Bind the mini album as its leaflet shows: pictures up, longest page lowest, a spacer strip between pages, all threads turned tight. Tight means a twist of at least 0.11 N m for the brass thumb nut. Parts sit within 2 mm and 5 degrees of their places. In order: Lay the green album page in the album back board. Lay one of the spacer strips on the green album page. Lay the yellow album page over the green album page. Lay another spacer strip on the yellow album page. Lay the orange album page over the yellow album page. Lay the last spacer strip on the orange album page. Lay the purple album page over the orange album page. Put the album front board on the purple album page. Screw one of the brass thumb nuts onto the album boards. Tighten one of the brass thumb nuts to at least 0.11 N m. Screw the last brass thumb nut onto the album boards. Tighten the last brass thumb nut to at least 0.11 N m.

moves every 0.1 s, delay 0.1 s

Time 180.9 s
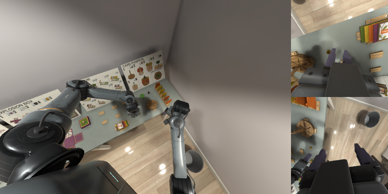C565 R549675291500600500578500438094e543642205 L481718310500600500400500492026e415613313

L520504510500470500500
L513502507500481500500
L505501503501491500500
L502500501501497500500
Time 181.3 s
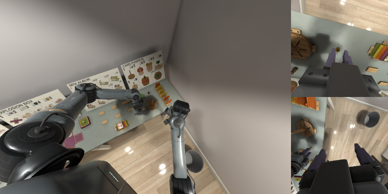C565 R549675291500600500578500438094e543642205 L490720315500600499415500448026e423618311

hold
hold
L499505503
L498511504
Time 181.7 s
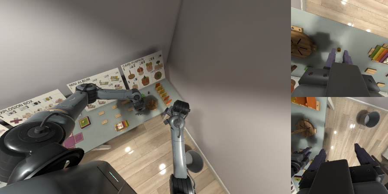C565 R549675291500600500578500438094e543642205 L490720315500600500416500446026e423618311

L499514503
L499514502
L499513501
L499510500
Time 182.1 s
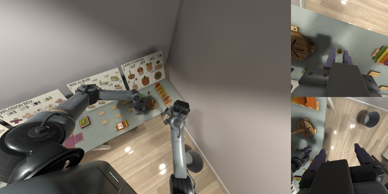C565 R549675291500600500578500438094e543642205 L490725316500600500416500446026e425620310

L500506500
hold
L500500500
L500500500500500500481
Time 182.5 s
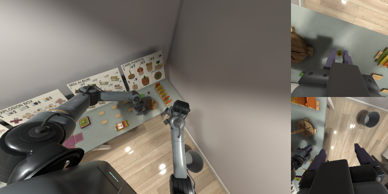C565 R549675291500600500578500438094e543642205 L490728316500600500416500446026e425621309

L500500500
hold
hold
hold
hold
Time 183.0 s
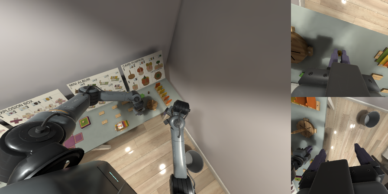C565 R549675291500600500578500438094e543642205 L490728316500600500416500446014e425621309

L500499500
L500494500
L500490500
L500488501
L500488500
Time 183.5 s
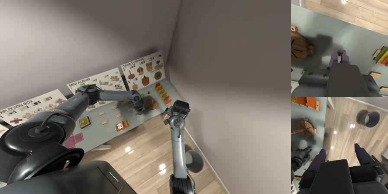C565 R549675291500600500578500438094e543642205 L490725316500600500416500446014e424620310

hold
L500498500
hold
hold
L496494497500498500500
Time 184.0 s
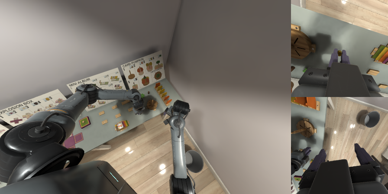C565 R549675291500600500578500438094e543642205 L490723316500600500416500446014e424619311

L492488494500495500500
L484482488500489500500
L479479483500481500500
L476485482500471500500
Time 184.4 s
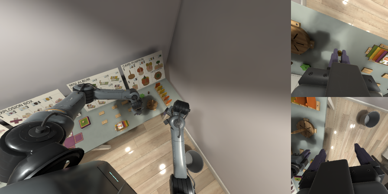C565 R549675291500600500578500438094e543642205 L486718313500600500421500438014e418617311

L477494482499463500500
L477499482499459500500
L478500482500458500500
L478501482500458500500e479496491
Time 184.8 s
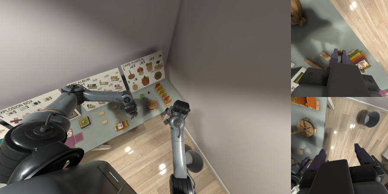C565 R549675291500600500578500438094e543642205 L476714305500600500463500407014e406616307

L477501482499458500500
L477500483500459500500
L478500482500459500500
L478500482499458500500
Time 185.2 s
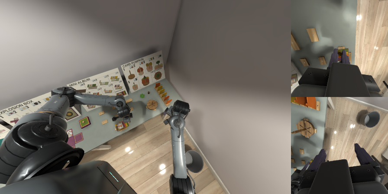C565 R549676291500600500578500438094e543642205 L466714298500600500525500403014e397615303

L478500483500458500500
L478500482500459500500
L477500482500459500500
L477500483500458500500
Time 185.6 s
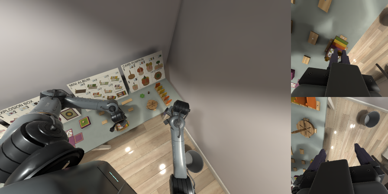C565 R549676291500600500578500438094e543642205 L456714290500600500578500438014e387612298

L478500482500459500500
L480500484500462500500e486487495
L483501486500467500500
L488503491500478500500
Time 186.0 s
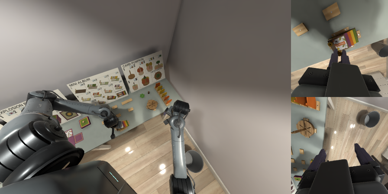C565 R549676291500600500578500438094e543642205 L446714282500600500600500494014e380606294

L493504494500488500500
hold
L500501500500499500500
hold
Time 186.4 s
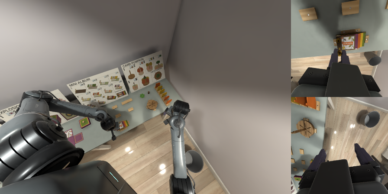C565 R549676291500600500578500438094e543642205 L443715279500600500599500517014e377605293

hold
L500505500
L500510499
L500511499
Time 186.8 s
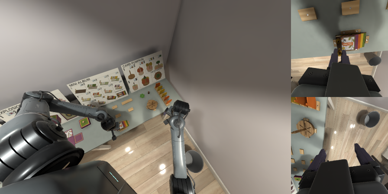C565 R549676291500600500578500438094e543642205 L443717280500600500598500517014e378605293

L500509500
L500507500
L500505500
L500504500
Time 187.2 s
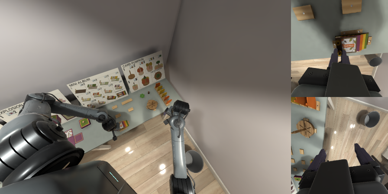C565 R549676291500600500578500438094e543642205 L443721279500600500598500517014e378608291

L500503500
hold
L500501500500499500500
hold
hold
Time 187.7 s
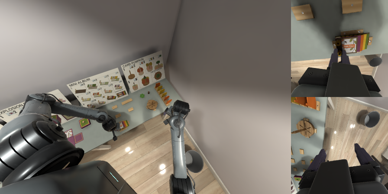C565 R549676291500600500578500438094e543642205 L443721279500600500598500518014e378608291

L500501500500524500500
L500501500500547500500
L500501500500555500500
L500501500500556500500
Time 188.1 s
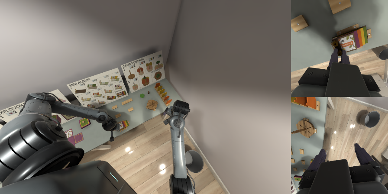C565 R549676291500600500578500438094e543642205 L443721279500600500599500483014e379608292

L500501500500556500500
L500501500500556500500
L500501500500556500500
L500501500500556500500e506497509
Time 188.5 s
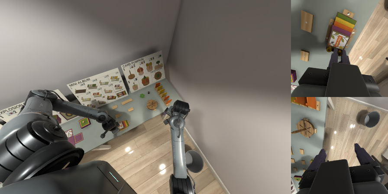C565 R549676291500600500578500438094e543642205 L443721279500600500553500415014e380606295

L500501500500556500500
L500501500500556500500
L500501500500556500500
L500501500500556500500
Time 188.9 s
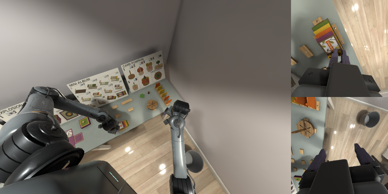C565 R549675291500600500578500438094e543642205 L442721280500600500472500404014e382605298

L500501500500556500500
L500501500500556500500
L500501500500556500500
L500501500500556500500
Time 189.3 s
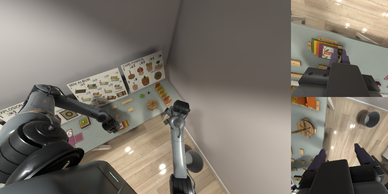C565 R549675291500600500578500438094e543642205 L443721280500600500409500458014e384604301

L501501500500556500500
L501501500500555500500e507498508
L500501500500555500500
L500501500500556500500
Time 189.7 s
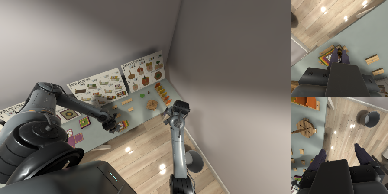C565 R549675291500600500578500438094e543642205 L443721280500600500405500530014e386603303

L500501500500556500500
L500501500500556500500
L500501499500556500500
L500501499500556500500
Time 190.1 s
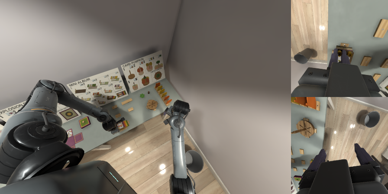C565 R549675291500600500578500438094e543642205 L443721280500600500469500595014e388602305

L500501499500555500500
L500501500500552500500
L500501500500532500500
L500501500500511500500
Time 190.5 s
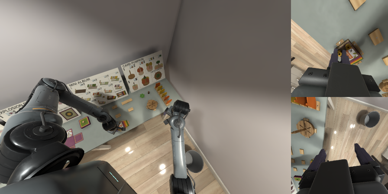C565 R549675291500600500578500438094e543642205 L443721279500600500549500587014e390601307

hold
hold
L500501500500500500510
L500501500500500500508
hold
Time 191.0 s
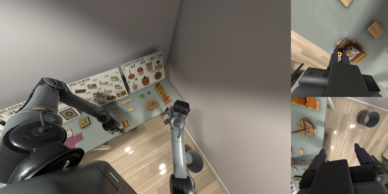C565 R549675291500600500578500438094e543642205 L443721279500600500557500582014e390601307

hold
L500500500500496500500
L500499500500476500500
L499499501500456500500e498499498
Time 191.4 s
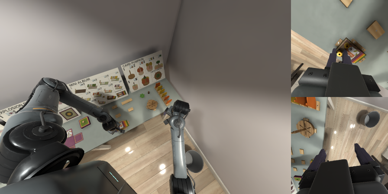C565 R549675291500600500578500438094e543642205 L443721279500600500555500583022e390601307

L499499500500447500500
L500500501500445500500
L500500500500445500500
L500500500500444500500
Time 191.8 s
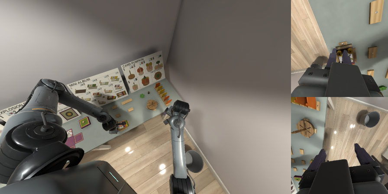C563 R544678299500600500578500438094e538645212 L438724287500600500484500599022e383604314

L500500500500444500500
L499500500500445500500
L500500500500445500500
L500500500500445500500
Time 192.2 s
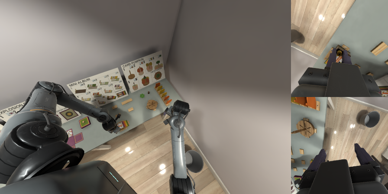C565 R549676291500600500578500438094e543642205 L443721280500600500415500553022e386603303

L500500500500445500500
L500500500500444500500e498502497
L500500500500444500500
L500500500500445500500
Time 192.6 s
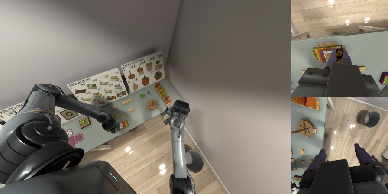C565 R549676291500600500578500438094e543642205 L443721280500600500404500472022e384604301

L500500500500445500500
L500500500500445500500
L500500500499445500500
L500500500499445500500
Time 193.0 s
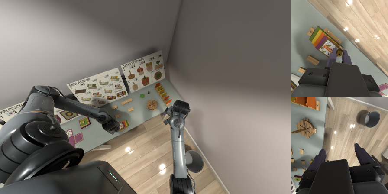C565 R549675291500600500578500438094e543642205 L443721280500600500458500409022e383605299

L500500500500445500500
L500501499500445501500e499503496
L500500499500444500500
L501500501500444500500
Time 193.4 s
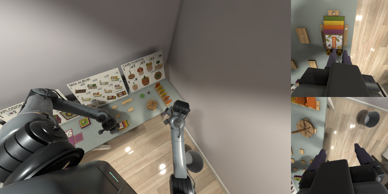C565 R549675291500600500578500438094e543642205 L442721279500600500539500408022e381606296

L499500500500445500500
L501500500500445500500
L501500500500445500500
L500500500500449500485
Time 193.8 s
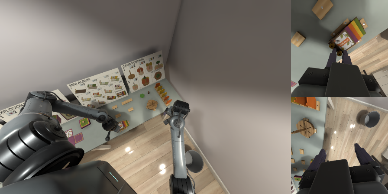C563 R544678299500600500578500438094e538645212 L438724287500600500595500469022e374610301

L500500500500468500500e499501498
L500500500500489500500
hold
hold
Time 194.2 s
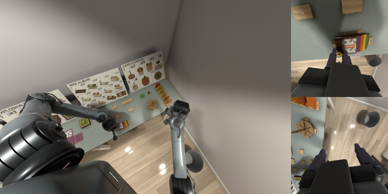C565 R549676291500600500578500438094e543642205 L443721280500600500598500518022e379608291

L500500500500500500500
L500500500500504500500
L500500500500523500500
L500500500500544500500
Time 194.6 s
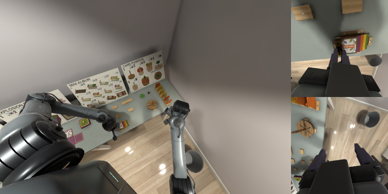C565 R549676291500600500578500438094e543642205 L443721279500600500599500515014e379608291

L500500500500554500500
L500500500500555500500
L500500500500555500500
L500500500500555500500
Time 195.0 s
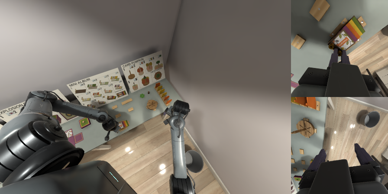C563 R544678299500600500578500438094e538645212 L438724287500600500583500444014e375609302

L500500500500555500500
L500500500500555500500
L500500500500556500500
L500500500500556500500e505496509
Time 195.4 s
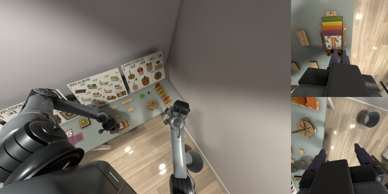C565 R549676291500600500578500438094e543642205 L443721280500600500514500401014e382606297

L500500500500555500500
L500500500500555500500
L500500500500555500500
L500500500500556500500
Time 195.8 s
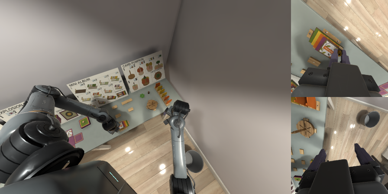C565 R549675291500600500578500438094e543642205 L443721280500600500435500424014e384604300

L500500500500556500500
L500500500500555500500
L500500500500555500500
L500500500500555500500
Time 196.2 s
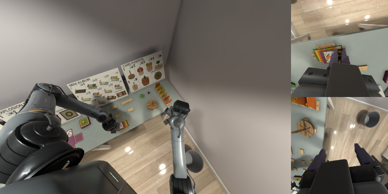C565 R549675291500600500578500438094e543642205 L443721280500600500400500499014e385603302

L500500500500555500500
L500500500500555500500
L500500500500556500500e506497507
L500500500500556500500
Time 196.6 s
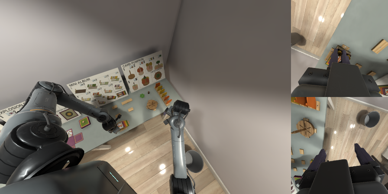C565 R549675291500600500578500438094e543642205 L443721280500600500433500574014e387603304

L500500500500555500500
L500500500500555500500
L500500500500555500500
L500500500500552500500
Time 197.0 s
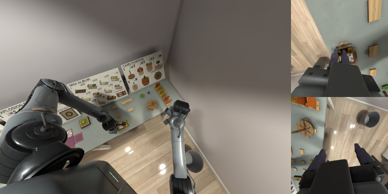C565 R549675291500600500578500438094e543642205 L443721280500600500511500599014e389601306

L500500500500532500500
L500500500500511500500
hold
hold
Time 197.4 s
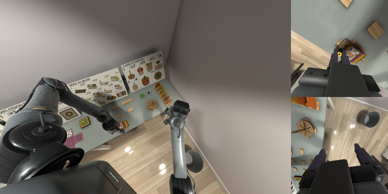C565 R549675291500600500578500438094e543642205 L443721280500600500557500582014e390601307

L500500500500500500510
L500500500500500500508
hold
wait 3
L500500500500496500500
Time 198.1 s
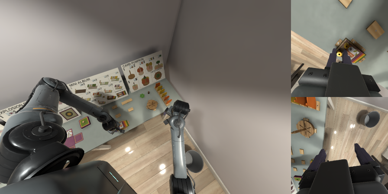C565 R549675291500600500578500438094e543642205 L443721280500600500557500582022e390601307

L500500500500476500500
L500500500500456500500
L500500500500447500500
L500500500500445500500e497501497
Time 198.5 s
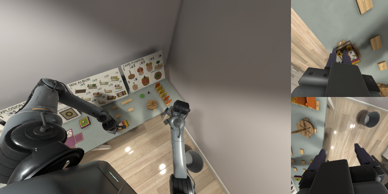C565 R549675291500600500578500438094e543642205 L443721279500600500515500599022e389601306

L500500500500444500500
L500500501500444500500
L499500500500445500500
L500500500500445500500
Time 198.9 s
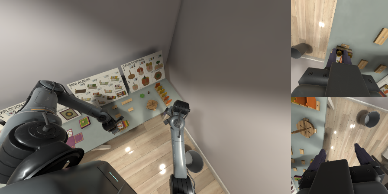C565 R549675291500600500578500438094e543642205 L443722280500600500436500577022e387602305

L500500500500445500500
L500500500500445501500
L500500500500444501500
L501500500500444500500
